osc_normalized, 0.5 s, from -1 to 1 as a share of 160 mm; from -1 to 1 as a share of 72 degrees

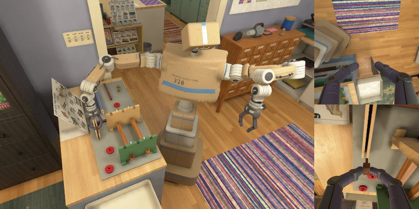R 426 -551 123, 22 18 -96, -70 72 -2, 9, tips 0 -14 145, 0 12 146. L 317 349 322, 17 0 -99, 79 60 14, 34, tips 0 26 146, 0 -25 147. Base. Camera 1102 31 1116, -70 -18 -69, -27 96 3

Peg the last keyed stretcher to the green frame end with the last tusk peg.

[-0.147, 0.325, 0.642, -0.125, 0.010, 0.487, 1.00, 0.000, 0.000, 0.000, 0.000, 0.000, 0.000, 0.000, 0.002, -0.001, 0.000, 0.000, 0.000, 0.45, 0.000, 0.000, 0.000, 0.000, 0.000, 0.000, 0.000, 0.000, 0.000]
